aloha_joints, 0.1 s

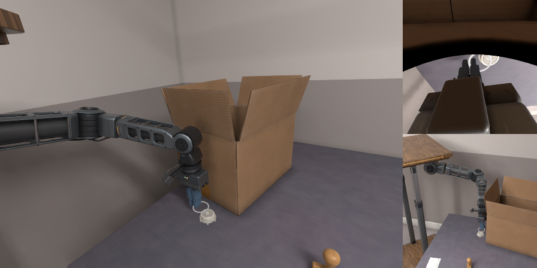R joints 32 81 97 88 99 83 104, 474 -571 792, 0 -1 -100, -70 -72 1, 8. Torso joints 255. Camera -64 -559 1219, 94 -9 -33, -12 -99 -8
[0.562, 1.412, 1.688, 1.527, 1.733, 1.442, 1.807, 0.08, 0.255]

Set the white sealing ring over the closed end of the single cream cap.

[0.621, 1.425, 1.700, 1.480, 1.723, 1.478, 1.802, 0.06, 0.255]
